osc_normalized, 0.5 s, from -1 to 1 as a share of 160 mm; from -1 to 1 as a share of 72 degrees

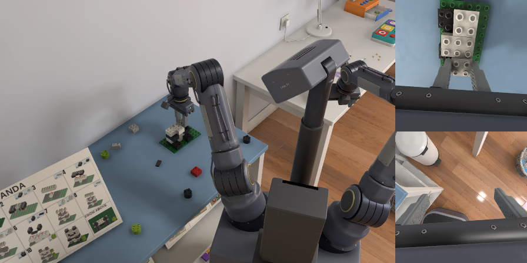R 509 -82 219, 37 13 -92, 33 -95 -1, 110. L 396 504 87, 0 0 -100, 45 89 0, 30. Base. Camera -766 27 1193, 69 24 -68, 30 -95 -3

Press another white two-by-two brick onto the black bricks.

[-0.001, -0.006, 0.000, 0.000, 0.000, 0.000, -0.99, 0.000, 0.005, -0.064, 0.000, 0.000, 0.000, 1.00, 0.000, 0.000, 0.000]
